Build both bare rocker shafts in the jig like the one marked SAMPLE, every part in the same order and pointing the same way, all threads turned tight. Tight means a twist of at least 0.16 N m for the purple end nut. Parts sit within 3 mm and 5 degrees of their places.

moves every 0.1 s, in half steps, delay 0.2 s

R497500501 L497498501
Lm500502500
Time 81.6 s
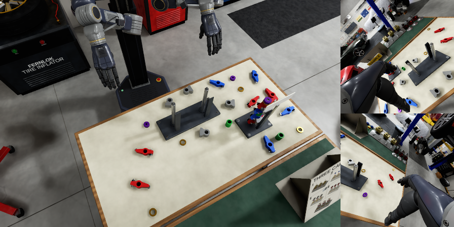C560 R437671396500600500535500406096t515488623i521606624m504606625r487607622l472604602e449668472 L538679448500600500465500594096t515512623i521394624m504394625r487393622l472396602e555672532

Li498500500m500519499r500511501l500502501
R496498503 Li496500500m500544485r500542494l502524507
Li495500500m501554462r502563467l506554496
L496498503m502539457r503549448l507560468
Li498500500m502516471r502521458l504536455
Ll501510466
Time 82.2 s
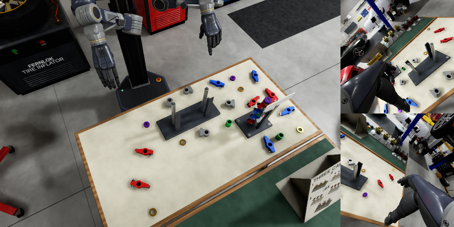C560 R437671396500600500535500406096t515488623i521606624m504606625r487607622l472604602e449668472 L538679448500600500465500594073t515512623i516396624m505453590r489458589l477452596e555672532

Lm500501494l500500487
Lt500499500i500501500m500500495r500499495l501499494
L502504501t500491501i500509501r500499496
L508512502499498502500t500486501i500512501
L519526502498492504500t500486499i500515495
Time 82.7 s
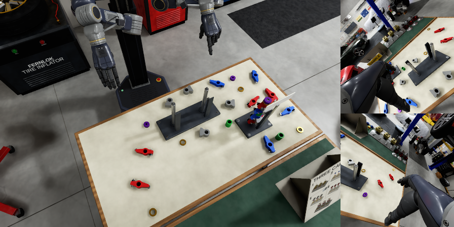C560 R437671396500600500535500406096t515488623i521606624m504606625r487607622l472604602e449668472 L538679448500600500465500594070t515511623i515396624m506457575r490460567l479462561e555672532

L532540502497488505500t500488493i500514489
L547560503496486509500t500487485i500513484
L562576505492482512500t500490485i500507490e504566539
L571586505492480512500t500496491i501503494e499570539
L575590505492480512500t500499498i500499500e494572537
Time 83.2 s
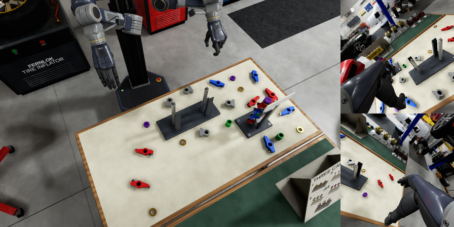C560 R437671396500600500535500406096t515488623i521606624m504606625r487607622l472604602e449668472 L549693448492600496454500589032t516486611i516422610m506456574r490460566l479461560e556684538

L575592505491478514500t500494499i500505499m500500498r500500498l500500499e490568531
L575592505491478514500t500498498i500501499m499500500r500500499l500499500e486568529
L575592505490478511500t500495499i500504498m500500499r500500499l500500499e483566523
L575592505489478510500t500501499i500499499m500500501r500500501l500500501e480562519
L573594504489478510500e478558509
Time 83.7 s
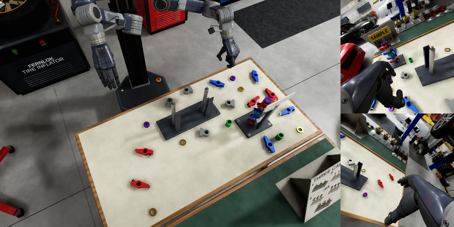C560 R437671396500600500535500406096t515488623i521606624m504606625r487607622l472604602e449668472 L568716449482598487439499579026t516482607i516425608m506456573r490460565l479461559e554699546

L575594505489476510500e478552505
L573594504489478510500e478546500
L571594505489480508500e479542492
L564594504489480508500e480538486
L560592504488482506500e483534481
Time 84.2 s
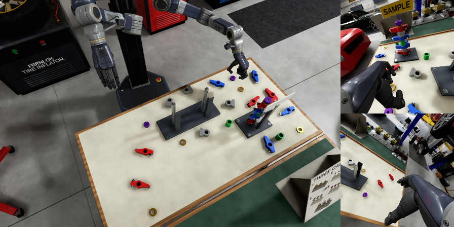C560 R437671396500600500535500406096t515488623i521606624m504606625r487607622l472604602e449668472 L589742449476593473424500565027t516482607i516424607m506456574r490460566l479461560e548714549

L552582502489486504500e486524478
L539568503492488503500
L521548501
L509530500498496499500
L503514499
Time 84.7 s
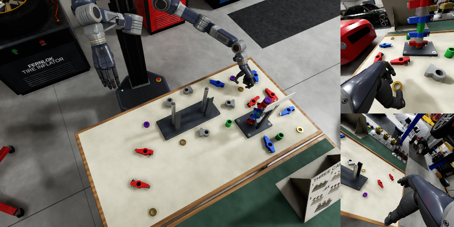C560 R437671396500600500535500406096t515488623i521606624m504606625r487607622l472604602e449668472 L604766450475589462416500554027t516483607i516424607m506456574r490460566l479461560e543723544

hold
hold
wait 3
L495494502
hold
hold
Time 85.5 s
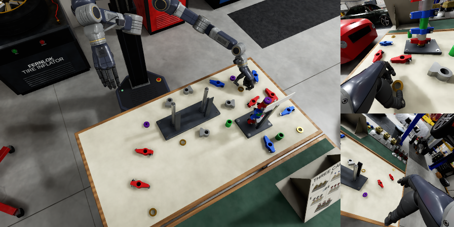C560 R437671396500600500535500406096t515488623i521606624m504606625r487607622l472604602e449668472 L604768450476589462415500553027t516483607i516424607m506456574r490460566l479461560e543724543

hold
L499510502499500502500
L499522502
L497522501
L497516501
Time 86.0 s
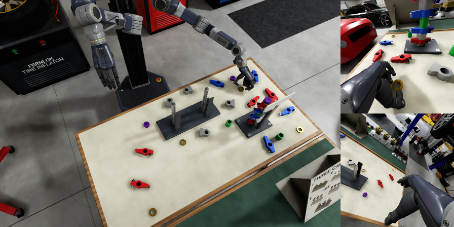C560 R437671396500600500535500406096t515488623i521606624m504606625r487607622l472604602e449668472 L604771450475589461415500553027t516483607i516424607m506456574r490460566l479461560e542724543

L497510501
L497508501
hold
hold
hold
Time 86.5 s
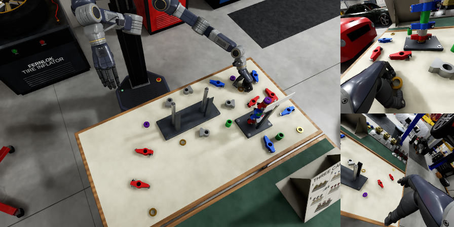C560 R437671396500600500535500406096t515488623i521606624m504606625r487607622l472604602e449668472 L604774450475589461415500553027t516482606i516424607m506456574r490460566l479461560e542725542

L497500501t501495500i501505500
hold
Li500505500
Li500504500
Li500504500
Lt499502500i500501500
Lt499499499i500502499m500500498r500500498l500500498
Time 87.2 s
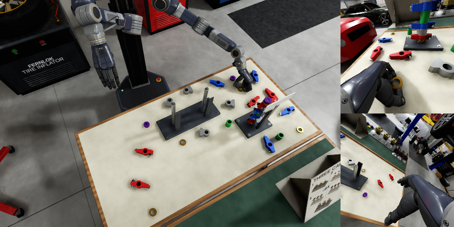C560 R437671396500600500535500406096t515488623i521606624m504606625r487607622l472604602e449668472 L604774450475589461415500553020t517478606i517430607m506456574r490460566l479461560e542725542

Lt499497499i500503499m500500497r500500497l501500497
Lm500500497r500500497
Lt500496500i501505499m500500497r500500497l501499497
L497488501t500498500i501504499m500500497r500500497
L497476501m500500497r500500497l500500498
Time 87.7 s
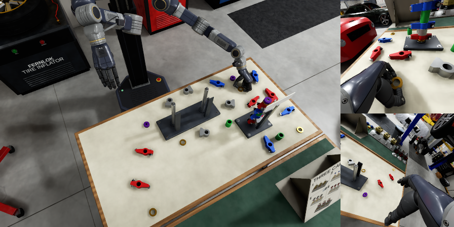C560 R437671396500600500535500406096t515488623i521606624m504606625r487607622l472604602e449668472 L604774450475589461415500553019t517477606i517431607m506456570r490460563l479460557e541725542

L496462500t500499499i500502499m500500497r500499498l500499498
L488456501m500500499l500500499
L474458499e505494518
L459462498500502500500e500498522
L435458498500504500500e494508526
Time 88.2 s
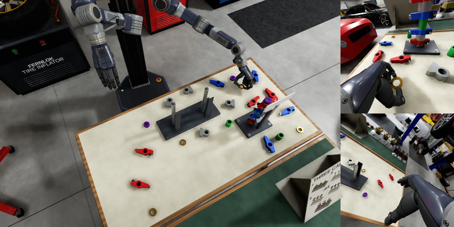C560 R437671396500600500535500406096t515488623i521606624m504606625r487607622l472604602e449668472 L602766450476589461415500553019t517477606i517430607m506456567r490459560l479460554e542724545

L413454496500506500500e488514530
L395450497500506500500e484516528
L388446498500508500500e484514524
L380448501502510501500t500498500i500504499r500499500e485514517
R497500501 L377452502502510501500i501505499m500500499r500499499l500499499e488514512
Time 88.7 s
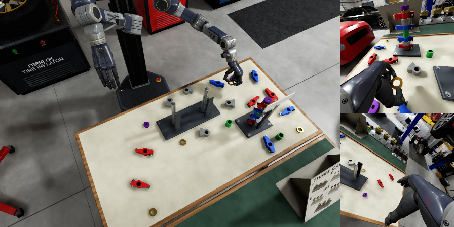C560 R437671396500600500535500406096t515488623i521606624m504606625r487607622l472604602e449668472 L578753448474589462418501557019t517477606i517430607m506456567r490459560l479460554e539728553

L376456501499510502500t500497499m500499498e488512506
L375458503499510502500m500499497r500499498l500499498e492510498
L373462502502508501500r500499498e494508488
L372466499502508501500i500505498m500500498e497506479
L370470498500510500500r499499498l500500499e501504470
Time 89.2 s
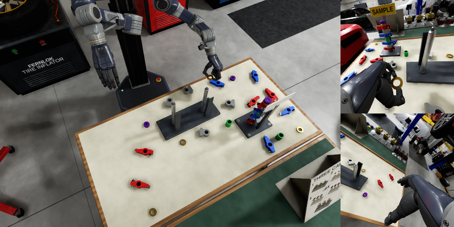C560 R437671396500600500535500406096t515488623i521606624m504606625r487607622l472604602e449668472 L545741449471589465423500563019t517477606i517431608m506455564r490458558l478459552e536731555

L375474498500510500500e505502462
L394478499502508501500
L414484499502506501500
L440492500500504500500
L464496501500504500500
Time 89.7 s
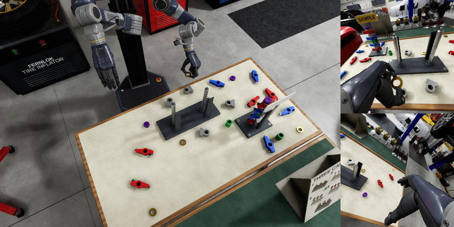C560 R437671396500600500535500406096t515488623i521606624m504606625r487607622l472604602e449668472 L515735448469589467427500569019t517477607i517431608m506455563r490457556l478459551e536732545

L484498501t500499500i500503499m500500501r500500501l501500501
Lm500500502r500501502l501501502
Lm500500503r500501503
Lt500498499i500504499m500501503l501501502
L497498501
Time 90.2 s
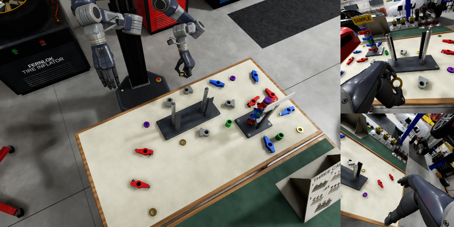C560 R437671396500600500535500406096t515488623i521606624m504606625r487607622l472604602e449668472 L510735448469589468428500570019t517477607i517431608m506456565r490458558l478459553e536733543

hold
R497496501 L497496501
R497484501e498486499 L497484501m500500501r500501501l500500501e502482501
R496470503e500470500 L497468501e501466503
R496456503e500458500 L497456501e502456501
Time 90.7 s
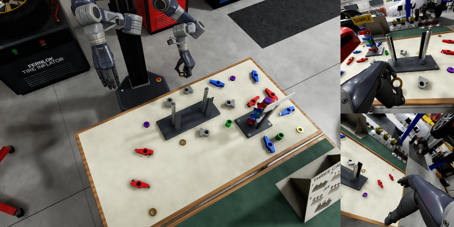C560 R437669396500600500535500406096t515488623i521606624m504606625r487607622l472604602e449667472 L510734448468589468428500570018t517477607i517431608m506456567r490458560l479460554e536731543

R496448503e497452496 L496448503e504452495
R495446502e495450496 L497444501e505452494
R497452501e497454496 L497450501e502454496
R497452501e499456497 L497454501e501456498
R497456501e499456497 L497456501e500456500
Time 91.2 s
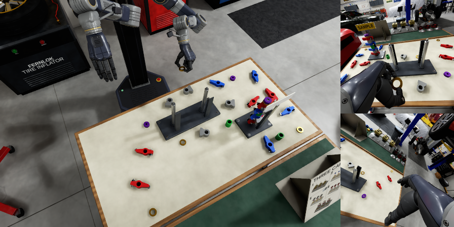C560 R437656396500600500535500406096t515488623i521606624m504606625r487607622l472604602e448654472 L510720448469589468428500570018t517477607i517431608m506456568r490459560l478460555e537718542

R496456503e500456500 L497454501e500456500
R496458503e500458500 L497456501e499458502
R496464503e502462501 L496464503e495462506
R497480501e502476501 L497480501e497474507
L497492501
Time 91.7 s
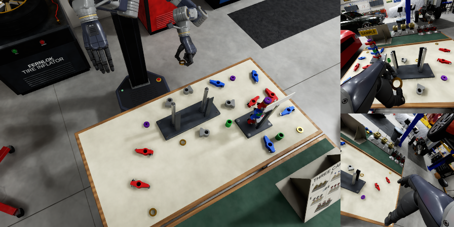C560 R437644396500600500535500406096t515488623i521606624m504606625r487607622l472604602e449642472 L510709448468589468428500570018t517477607i517431608m506456568r490459560l478460555e536706542

hold
hold
hold
hold
Re497506492
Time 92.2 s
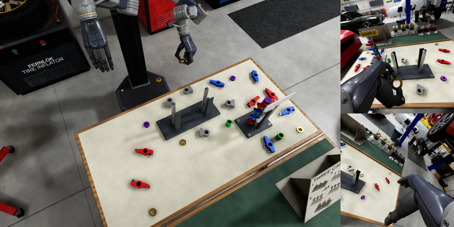C560 R437644396500600500535500406096t515488623i521606624m504606625r487607622l472604602e449641473 L510708448468589468428500570018t517477607i517431608m506456568r490459560l478460555e536705543

Re493520481
Re489526473
hold
Re494506488
hold
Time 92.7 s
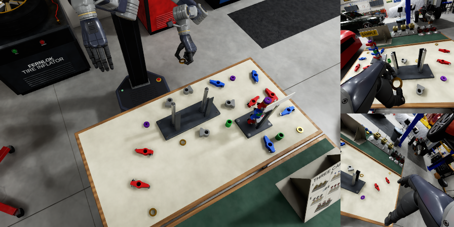C560 R437644396499600500535500406096t515488623i521606624m504606625r487607622l472604602e448645469 L510708448468589468428500570018t517477607i517431608m506456568r490459560l478460555e536705543

hold
hold
hold
B502499502
B507495507
B515489515
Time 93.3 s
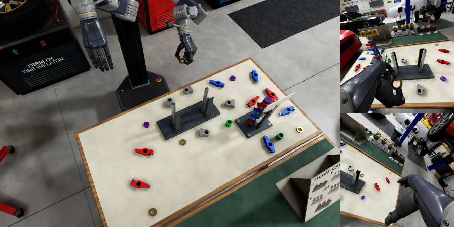C560 R437644396500600500535500406096t515488623i521606624m504606625r487607622l472604602e447645468 L510708448468589468428500570018t517477607i517431608m506456568r490459560l478460555e536705543

L497500496500500500500 B525482523
B533477530
B540473537
B546469542
B551466547
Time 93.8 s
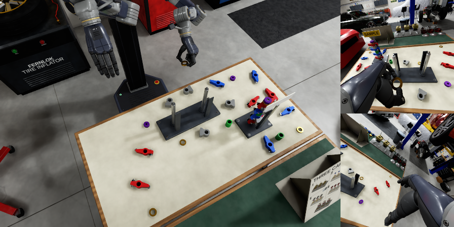C560 R445644383500600500542500409096t515488623i521606624m504606625r487607622l472604602e450646453 L514708440471589465423500564018t517477607i517431608m506456568r490459560l478460555e531705536

B553465550
B555464551
B555463551
B554464550
B551466548
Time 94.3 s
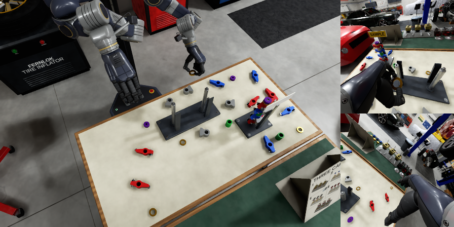C560 R466644358500600500557500418096t515488623i521606624m504606625r487607622l472604602e458646431 L524708426477589461414500550018t517477607i517431608m506456568r490459560l478460555e526705525

B547469544
B541472539
B535476532
B527481525
B518487518
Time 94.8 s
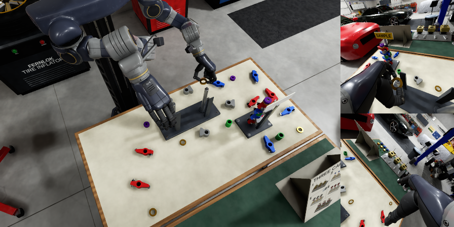C560 R494644334500600500571500430096t515488623i521606624m504606625r487607622l472604602e473645404 L538708412485589458406500533018t517477607i517431608m506456568r490459560l478460555e521705509

B509494509
hold
hold
hold
hold
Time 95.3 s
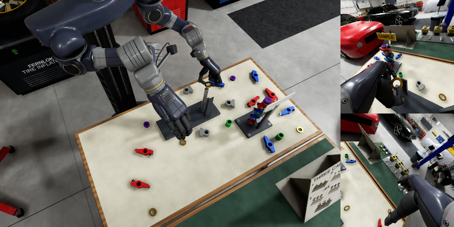C560 R500644330500600500574500433096t515488623i521606624m504606625r487607622l472604602e476645400 L542708410487589457404500529018t517477607i517431608m506456568r490459560l478460555e520705506

hold
hold
hold
hold
hold
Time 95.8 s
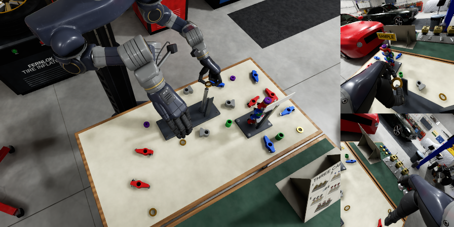C560 R501644330500600500574500433096t515488623i521606624m504606625r487607622l472604602e476645399 L542708409487589457404500529018t517477607i517431608m506456568r490459560l478460555e521705506

hold
L498510499
L496524498
L496536500
L496540500
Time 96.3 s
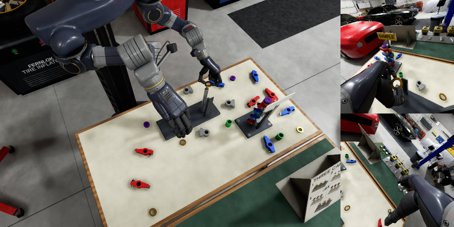C560 R501644330500600500574500433096t515488623i521606624m504606625r487607622l472604602e476645399 L542710410487589457404500529018t517477607i517431608m506456568r490459560l478460555e518707507

L497538501
L497536501e475514510
L499540502e473512511
L500548500e468516511
L500564500e459520512
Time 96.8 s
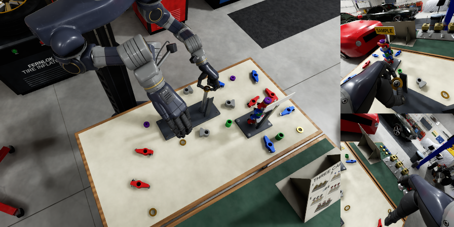C560 R500644330500600500574500433096t515488623i521606624m504606625r487607622l472604602e476645399 L541720410487589457404500529018t518477607i517432608m506456568r490459560l478460555e510712509

L500580500e452522513
L502590501t500497498m500500499e452518513
L500596500t500496498r500499499l500499499e458514513
L500600500i501504499m500499498r500499498l500499498e466510511
L502598501t499495498m500499498r500499498
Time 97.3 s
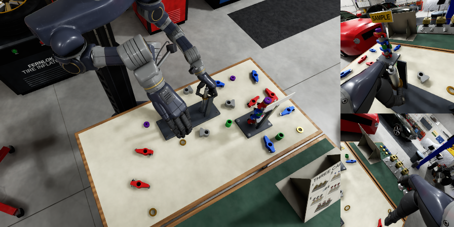C560 R500644330500600500574500433096t515488623i521606624m504606625r487607622l472604602e476645399 L541741410487589457404500529018t519478607i517432608m506456568r490459560l478460555e498717513

L502586501m500500497r500499498l501499498
L500572500i500505498m500500497r500499498
L500552500r500499498
L500534500
L501516503i500504499l500500499
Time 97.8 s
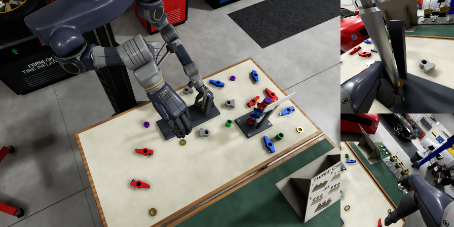C560 R501644330500600500574500433096t515488623i521606624m504606625r487607622l472604602e476645399 L541765410487589457404500529019t518477607i517432608m506456564r490457557l479458552e492719513

L501504503
Li501505498m500499500
hold
L500500500
hold
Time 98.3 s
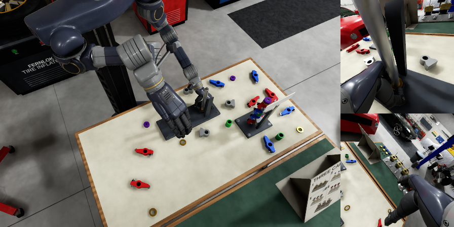C560 R500644330500600500574500433096t515488623i521606624m504606625r487607622l472604602e476646399 L541767410487589457404500529019t519477607i517432608m506455563r490457556l478458551e492719512

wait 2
Lt498496498i501504498
Lt499498499i500502499
Lt500501500i500499500
L502500501t500502500i500498500
Lt500504500i500497500
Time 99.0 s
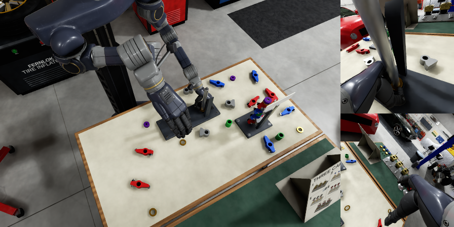C560 R501644330500600500574500433096t515488623i521606624m504606625r487607622l472604602e476646399 L541767410487589457404500529019t519477607i517432608m506455563r490457556l478458551e492719512

Lt498505500i499496500
Lt497504500i499495500m500501504r500502503l500501503
Lm500500506r500501503
Lt499499500m500500506r500502507l501502506
L496490500t499498500m500500505l500501503
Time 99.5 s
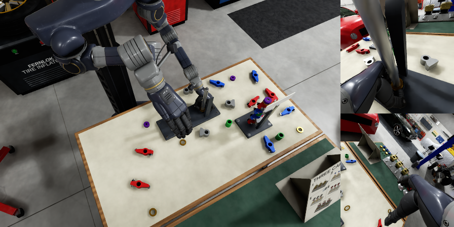C560 R501644330500600500574500433096t515488623i521606624m504606625r487607622l472604602e476645399 L542768410487589457404500529027t518483607i516426608m506455566r490458558l478459553e492719512

L497480501m500501504r500500503l500500503
L499468502m500501504r500500502l500500502
L502460505r500500502
L516456518
L531458532l501500501
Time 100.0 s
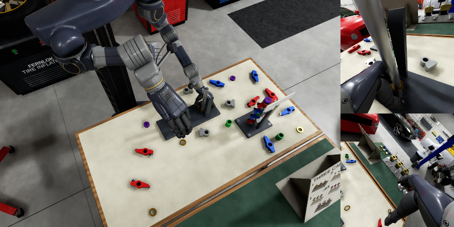C560 R501644330500600500574500433096t515488623i521606624m504606625r487607622l472604602e476645399 L542763410487589457404500529026t516481607i516425608m506456574r490459564l478460558e493718513

L549464537498498499500r500500501
L565472535
L586480529500496500500l500501501
L604486523500494500500e570458502
L610488515
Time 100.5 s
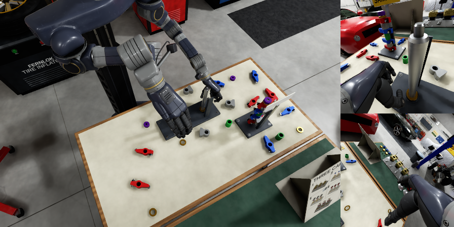C560 R501644330500600500574500433096t515488623i521606624m504606625r487607622l472604602e476645399 L553754418487589456404500528026t516481607i516425608m506456574r490459566l479460559e499713519

L610490510498494499500
L594492507498494499500
L575494505498494499500
L552496502
L530498501
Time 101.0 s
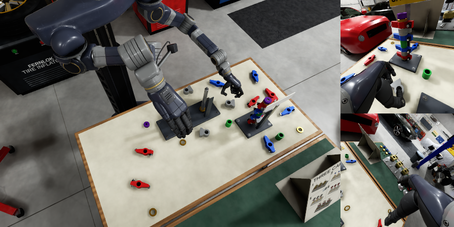C560 R501644330500600500574500433096t515488623i521606624m504606625r487607622l472604602e476645399 L584751422489589455403500523026t516481607i516425608m506456574r490459566l479461560e519700516

L514498502
L504498502
hold
hold
hold
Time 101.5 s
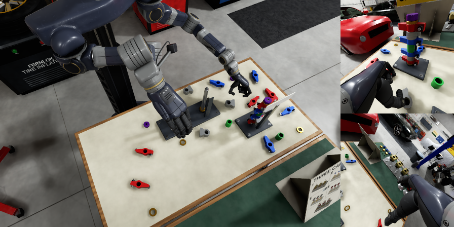C560 R501644330500600500574500433096t515488623i521606624m504606625r487607622l472604602e476645399 L591751422490588454403500522026t516481607i516425608m506456574r490459566l479461560e522699514

hold
L496500500
L495502502
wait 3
Li500500501
Lt501503506i499495508
Lt502512514i498484515
Lt501523516i499475514
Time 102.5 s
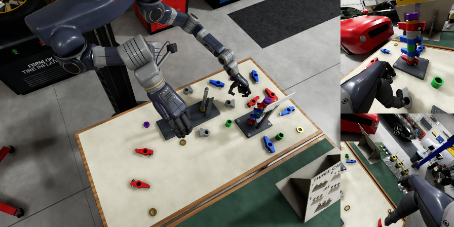C560 R501644330500600500574500433096t515488623i521606624m504606625r487607622l472604602e476645399 L590751423490588455402500522026t516481607i516424609m506456574r490459566l479461560e522699514

Lt498525509
Lt498518502i501492501
Lt498508499i501496499
Lt499503499
hold
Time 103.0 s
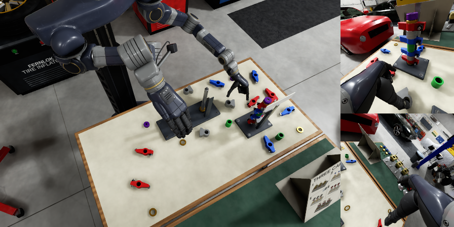C560 R501644330500600500574500433096t515488623i521606624m504606625r487607622l472604602e476645399 L590751423490588455402500522069t516511623i515398625m506456574r490459566l479461560e522699514

L498498499t500493501i500507501
L503498499t500484501i500517501
L511500501500498500500t500484501i500515501
L521500503t500487500i500512500e518486491
L531502504500498500500t500496500i500502500
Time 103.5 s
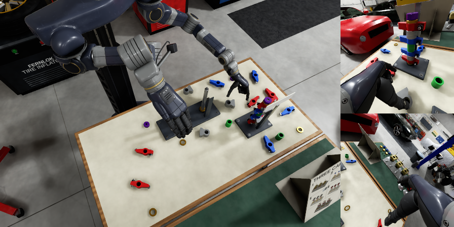C560 R501644330500600500574500433096t515488623i521606624m504606625r487607622l472604602e476645399 L591752422490588455402500522059t515504624i515405625m506456574r490459566l479461560e522699514

L548504507500496500500t500493500i500507500m500500499r500500499l500499499
L557506507500496500500t500496500i500503500m500501500r500501500
L558508508501496498500t500495500i500505500m500500501
L554510508501496498500t500499500i500501500m500500501
L546508506500496500500t500495500i500506500m500500499r500499499
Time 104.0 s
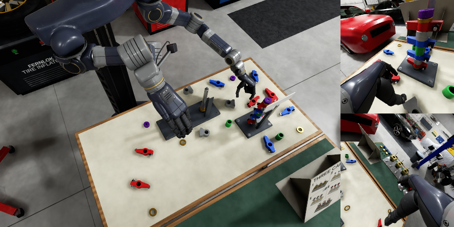C560 R501644330500600500574500433096t515488623i521606624m504606625r487607622l472604602e476645399 L604753424491588454402499519037t515489624i515418625m506457574r490460566l478461559e529695508

L538508505500496500500t500501500i500501500m500500499r500499500
L531512506t500496500i500505500m500500499r500500499
L524516505499496497500t500499500i500499500m500500501r500500501l500501501
L518522504t500499500
L513524502500498500500
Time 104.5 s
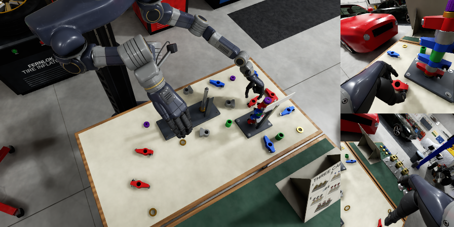C560 R501644330500600500574500433096t515488623i521606624m504606625r487607622l472604602e476645399 L616757426492588454401500516031t515486624i515423625m506457574r490460565l478460559e533694500

L506520501
L500512500
L497504501
hold
hold
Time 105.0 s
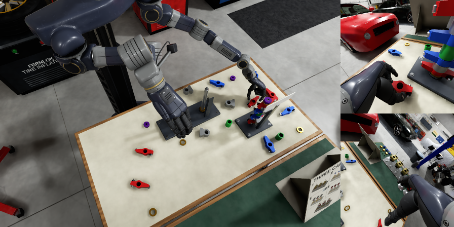C560 R501644330500600500574500433096t515488623i521606624m504606625r487607622l472604602e476645399 L619763426493588454401499515032t515485624i515421625m506457575r490460566l478461560e533695495

hold
hold
hold
L498494499
hold
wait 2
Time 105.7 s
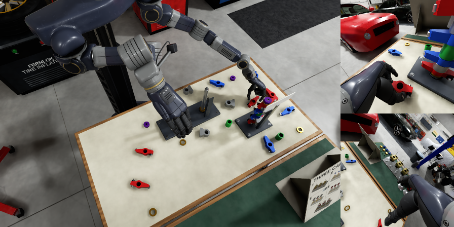C560 R501644330500600500574500433096t515488623i521606624m504606625r487607622l472604602e476645399 L619762426493588454401500515032t515485624i515421625m506457575r490460566l478461560e533695495

L496512498t500495500i500505500
L496526498
L496528498i500505500
L496520498499500497500t500496500i500505500
L496510500t500496500i500505500
Lt500496500i500505500
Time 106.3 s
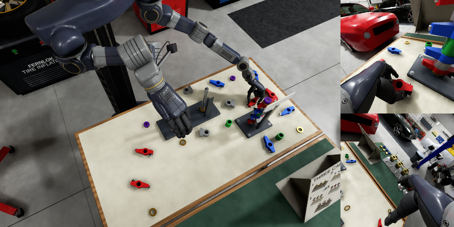C560 R501644330500600500574500433096t515488623i521606624m504606625r487607622l472604602e476645399 L619767426493588454401500515024t515481624i515426625m506457575r490460566l478461560e532698491

Lt500501500i500505500
Lt500499500i500502500
Lt500492498i500507498m500500498r500500498l501499499
Lt501485497i501512497m500500497r500500497l501500497
Lt501482496i502516496m500500497r500500497l501500497
Lm500500497r500500497l501500497
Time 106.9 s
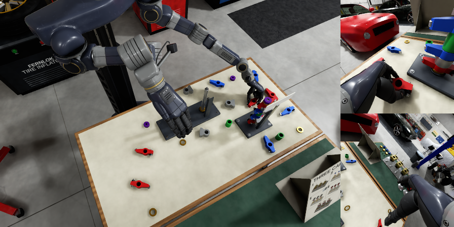C560 R501644330500600500574500433096t515488623i521606624m504606625r487607622l472604602e476645399 L619769426493588453401501515020t515479624i515431625m506457574r490460566l478461560e532698491

L496488500t501488497i502511497m500500497r500500497l501499497
L496480500t500492499i500507499m500500497r500500497e511488510
L497470501i500507498m500500497r500500497l500500498
L496462500m500500497r500500497l500500498
L487458498500502500500t501490498i501510497m500500497l500500498
